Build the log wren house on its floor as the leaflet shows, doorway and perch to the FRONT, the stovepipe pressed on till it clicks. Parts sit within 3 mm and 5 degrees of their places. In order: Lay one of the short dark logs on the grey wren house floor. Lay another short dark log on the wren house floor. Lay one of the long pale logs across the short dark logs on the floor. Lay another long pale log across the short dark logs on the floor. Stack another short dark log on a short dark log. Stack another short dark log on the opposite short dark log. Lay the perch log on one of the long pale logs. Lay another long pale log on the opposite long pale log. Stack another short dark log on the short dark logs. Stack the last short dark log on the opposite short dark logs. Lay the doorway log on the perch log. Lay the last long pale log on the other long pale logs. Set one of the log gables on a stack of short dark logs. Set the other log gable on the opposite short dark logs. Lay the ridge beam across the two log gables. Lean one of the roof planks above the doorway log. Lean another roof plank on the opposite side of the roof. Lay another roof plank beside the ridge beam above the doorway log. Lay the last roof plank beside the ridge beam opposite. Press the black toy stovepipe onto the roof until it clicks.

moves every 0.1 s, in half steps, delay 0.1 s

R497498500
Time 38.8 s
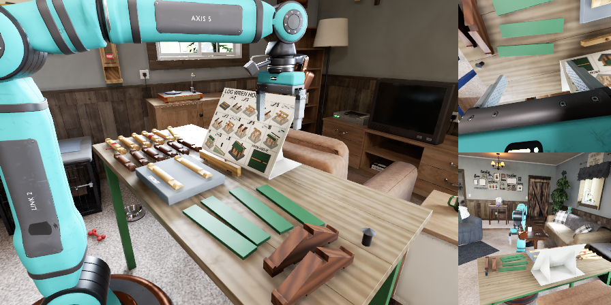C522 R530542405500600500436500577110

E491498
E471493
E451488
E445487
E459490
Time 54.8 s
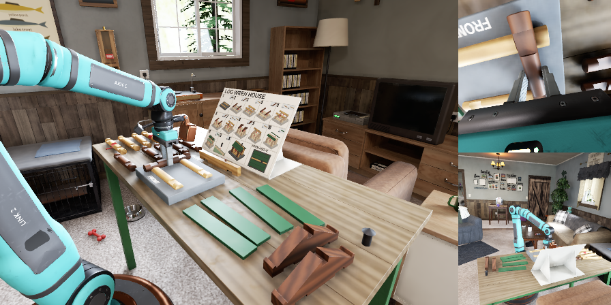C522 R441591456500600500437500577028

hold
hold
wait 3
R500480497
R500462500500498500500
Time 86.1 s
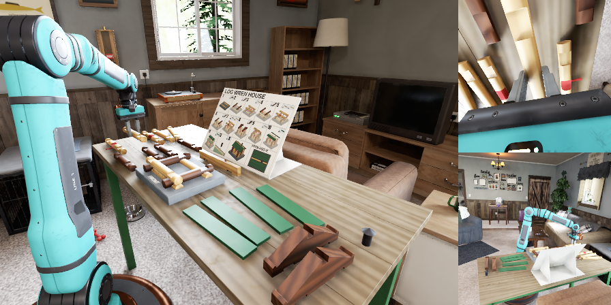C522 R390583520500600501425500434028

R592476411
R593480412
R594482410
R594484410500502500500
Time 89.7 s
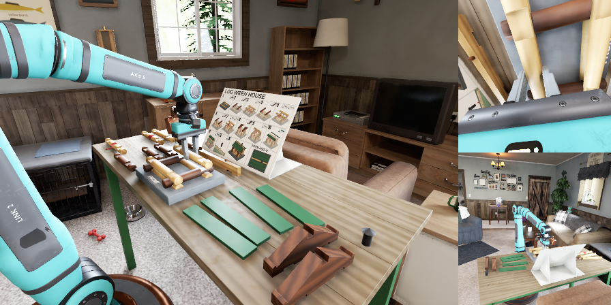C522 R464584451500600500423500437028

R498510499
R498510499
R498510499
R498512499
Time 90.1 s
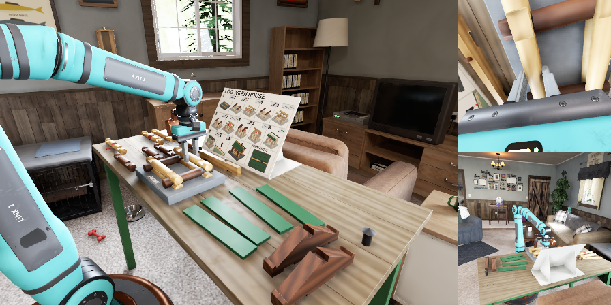C522 R464586451500600500423500437028

R498512499
R500512497
R498508499
R498498499
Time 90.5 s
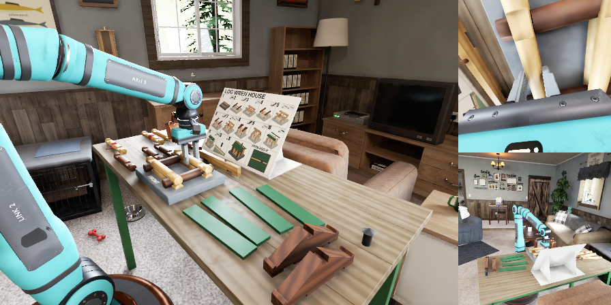C522 R464588451500600501423500437028

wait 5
R498498499500500500514
hold
hold
hold
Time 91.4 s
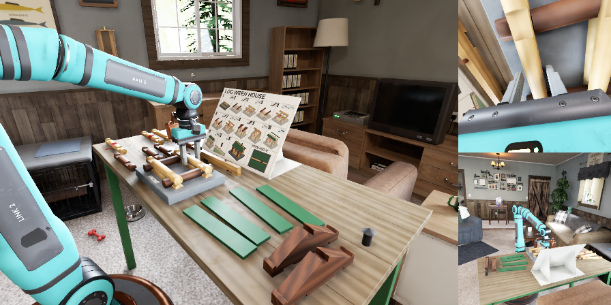C522 R464588451500600500423500437042

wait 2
R500480497
R496460502
R476446519
R452446543
R427460567
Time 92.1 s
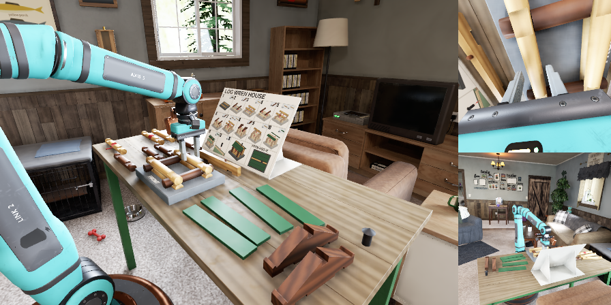C522 R462582453500600500423500437042

R411478580500498500505
R403494586
R400504589
R400512589
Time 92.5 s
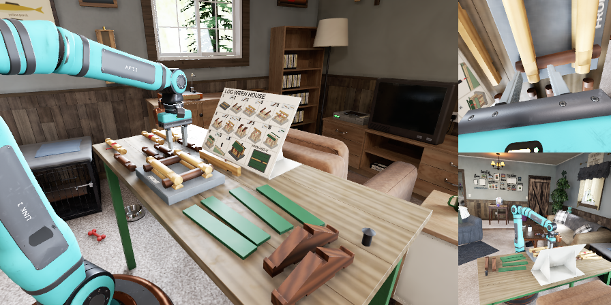C522 R446578467501600500423501436047

R400516588
R400522588
R403526585500498503500
R411532579
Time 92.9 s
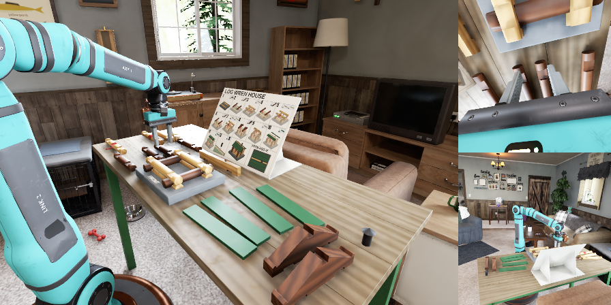C522 R431580481501600500423501436047

R425536568
R447538547
R467534527
R485524511
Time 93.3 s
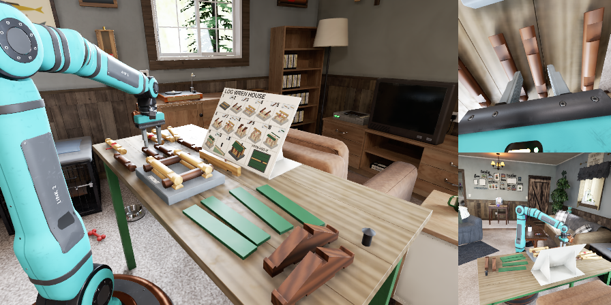C522 R416588495500600499424500435047

R493514502
hold
hold
hold
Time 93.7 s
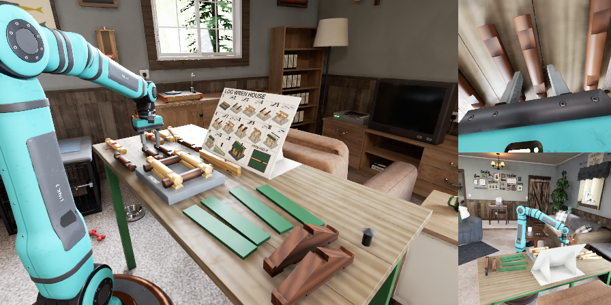C522 R415590496500600500424500435047

hold
hold
hold
R501498496
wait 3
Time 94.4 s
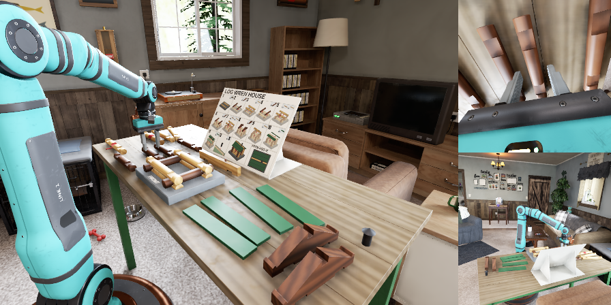C522 R415591495500600500424500435047

R500514500
R500532500
R500544500
R500540497
R500526497
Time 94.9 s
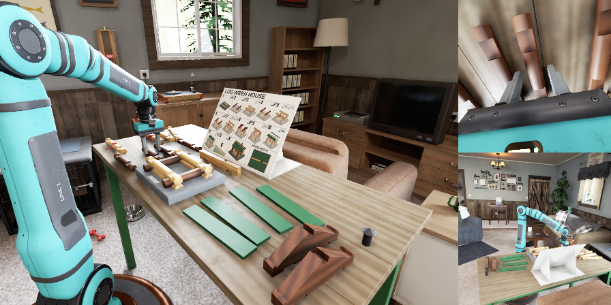C522 R415596496500600500424500435047

R500512497
hold
hold
R500498497500500500479
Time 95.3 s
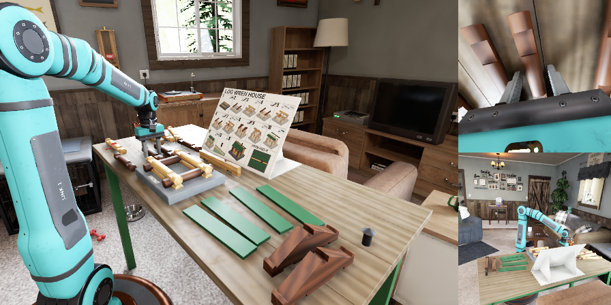C522 R415599496500600500424500435047

hold
hold
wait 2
R500498497501500498497
hold
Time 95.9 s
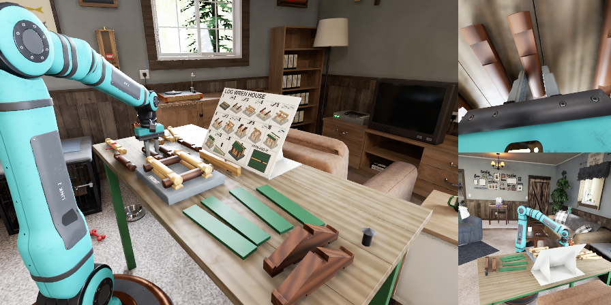C522 R415599496500600500424500435028

hold
R500478497
R501458496500502500500
R506432487500512500500
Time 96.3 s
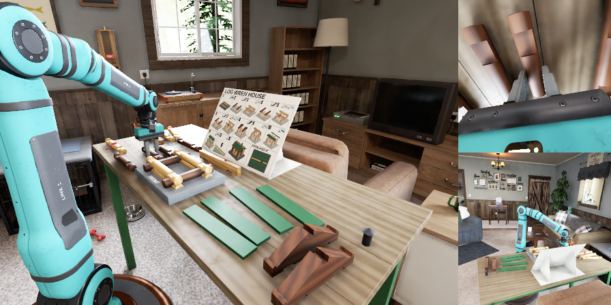C522 R415598496500600500424500435028

R514422478500524500500
R521426465500536500500
R524438461500542500500
R526452457500544500500
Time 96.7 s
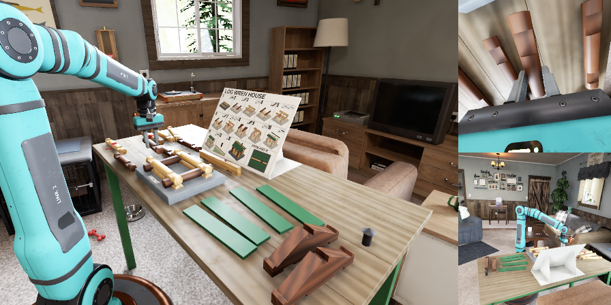C522 R418585492500600500414500448028

R527462460500546500500
R526470459500546500500
R527474459500546500500
R525478457500546500500
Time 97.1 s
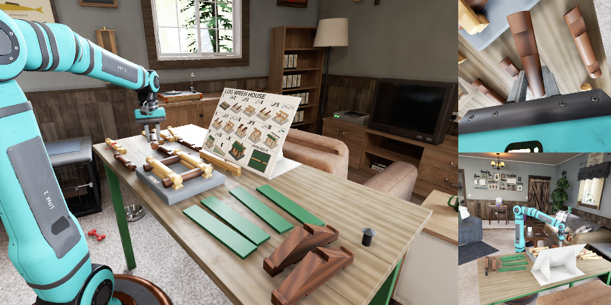C522 R422579485500600500403500475028

R526480457500546500500
R526484457500546500500
R527486458500546500500
R526488458500546498500
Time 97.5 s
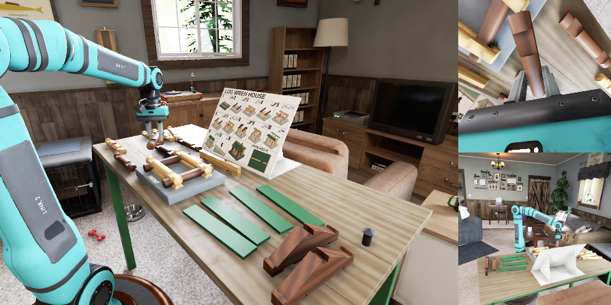C522 R427576477499600501400499504028

R527490458498544498500
R526490458500544498500
R526492459500546500500
R525496459500546500500
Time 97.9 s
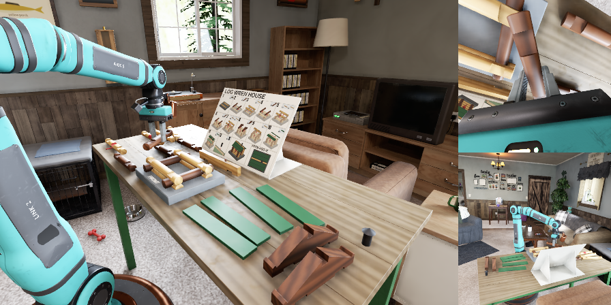C522 R432574470500600500405500532028

R525498458500546500500
R527500459499546498500
R525504458499544498500
R523508463500542500500
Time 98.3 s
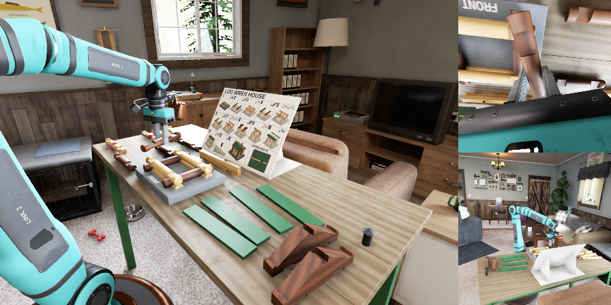C522 R437574463500600500419500558028

R520510467500536500500
R517514474500528500500
R511516480499520499500
R505518488499512499500
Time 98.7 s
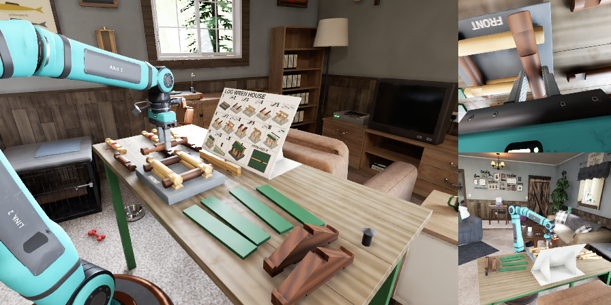C522 R441577457499600500433499575028

R501516493
hold
R498504499
hold
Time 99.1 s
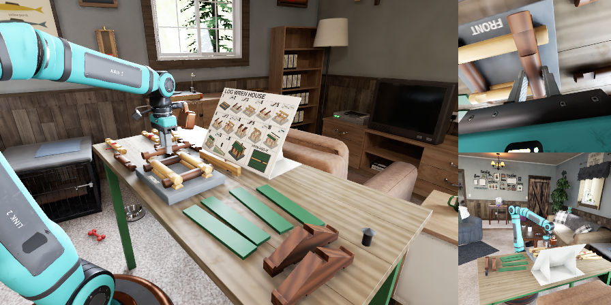C522 R441580456500600500436500577028

hold
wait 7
R500500497
R498504499
R498508499
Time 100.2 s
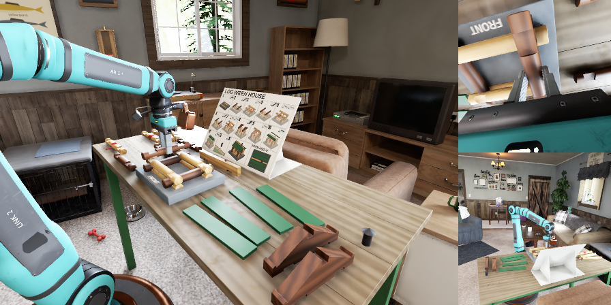C522 R441580456500600500436500577028

R498510499
R498510499
R498510499
R498512499
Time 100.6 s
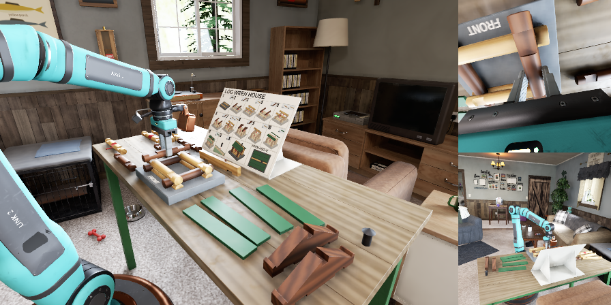C522 R441582456500600500436500577028

R500512497
R500512497
R498510499
R498508499
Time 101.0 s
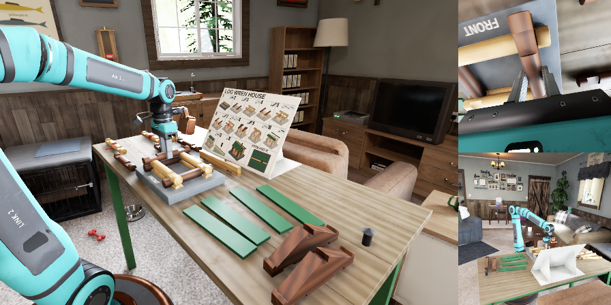C522 R441585456500600500436500577028

R498498499
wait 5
R498498499500500500515
hold
hold
hold
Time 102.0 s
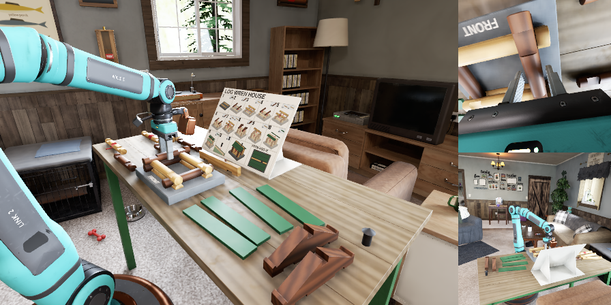C522 R441585456500600500436500577043

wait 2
R498480499
R499462502500502500500
R495450512500512500500
R491452524500524500500
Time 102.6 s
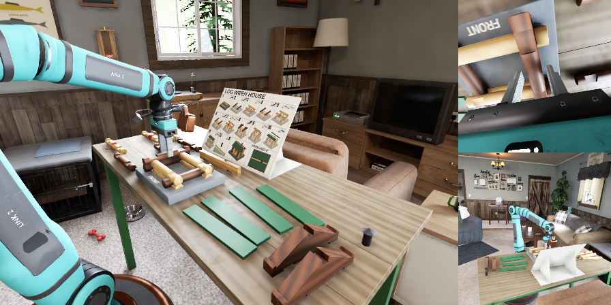C522 R441580457500600500438500578043

R487466538500536500500
R484478545500542500504
R483490549500544500500
R485496549502544501500
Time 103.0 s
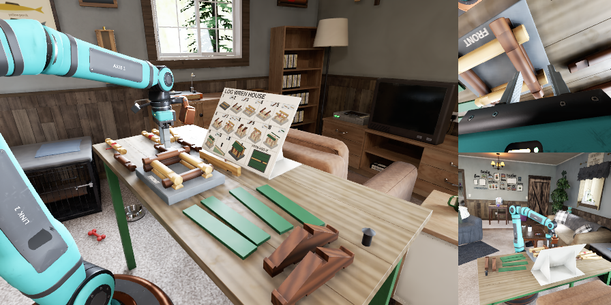C522 R439575464500600500459500591047

R485500548502544501500
R484502549502546501500
R483504549500546500500
R483506550500544500500
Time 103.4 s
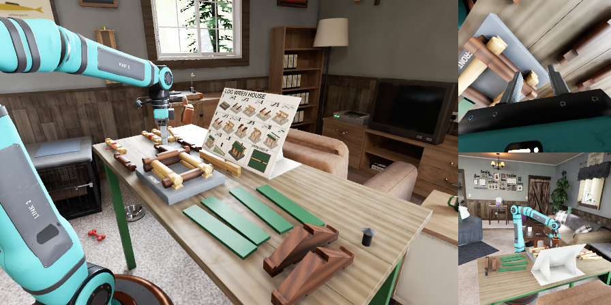C522 R436576474500600500486500599047

R485506548500544500500
R483508547500544500500
R484510548500544500500
R483512547500544500500
